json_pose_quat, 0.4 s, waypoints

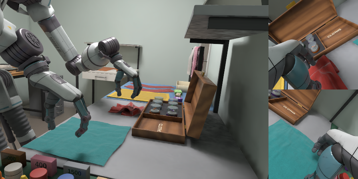R 433 -330 856, 0 1 -100, 99 -15 0, 75, tips 21 11 153, 30 105 155, 6 106 155. L 579 63 871, -3 0 -100, -98 18 3, 51, tips 22 -22 154, 30 -93 155, 5 -94 155. Camera 648 -844 1096, -3 98 -22, 100 5 6
{"right": {"position": [0.433, -0.330, 0.856], "rotation": [0.003, -0.757, -0.654, 0.000], "gripper": 0.075, "thumb": [0.021, 0.011, 0.153], "index": [0.030, 0.105, 0.155], "middle": [0.006, 0.106, 0.155]}, "left": {"position": [0.579, 0.063, 0.871], "rotation": [0.013, 0.639, -0.769, -0.009], "gripper": 0.051, "thumb": [0.022, -0.022, 0.154], "index": [0.030, -0.093, 0.155], "middle": [0.005, -0.094, 0.155]}}

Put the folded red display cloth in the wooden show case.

{"right": {"position": [0.433, -0.330, 0.855], "thumb": [0.022, 0.011, 0.153]}, "left": {"position": [0.513, 0.080, 0.872], "rotation": [0.000, 0.639, -0.769, 0.001]}}
